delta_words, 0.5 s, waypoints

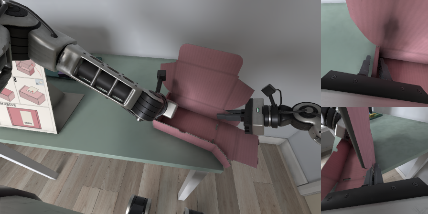R 210 397 299, -81 46 37, 41 -1 91, 2. L 21 404 361, 24 70 67, 89 12 -45, 24. Base. Head 12 50. Camera 432, 0 76 64, 100 0 0

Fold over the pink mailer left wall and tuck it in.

R right 1 down 3 near 2 ccw 1 close 2 L up 6 near 8 tipnear 9 ccw 1 tipright 3 close 3 B500500500 E500500
